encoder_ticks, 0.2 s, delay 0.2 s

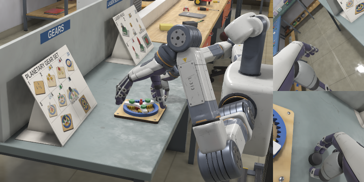R joints 124 83 -127 135 -127 79 -96, 441 -361 21, 0 0 -100, 88 -47 0, 43, tips 15 18 124, 24 76 125, 6 76 126, -10 41 66, -21 39 60. L joints 153 87 -88 107 100 -116 23, 322 457 339, 0 0 -100, -100 0 0, 96, tips 15 12 123, 21 -106 124, 4 -106 125, -13 -107 122, -28 -104 102. Torso joints 573. Camera 42 1581 828, 24 -90 -37, -96 -27 5
3455,2989,601,3583,609,2947,960,43,15,18,124,24,76,125,6,76,126,-10,41,66,-21,39,60,3786,3041,1045,3270,3187,730,2304,96,15,12,123,21,-106,124,4,-106,125,-13,-107,122,-28,-104,102,573

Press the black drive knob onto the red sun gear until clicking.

3453,2982,604,3581,609,2957,978,32,15,23,124,24,70,126,6,69,126,-10,41,66,-21,40,59,3787,3041,1045,3270,3187,730,2304,96,15,12,123,21,-106,124,4,-106,125,-13,-107,122,-28,-104,102,573
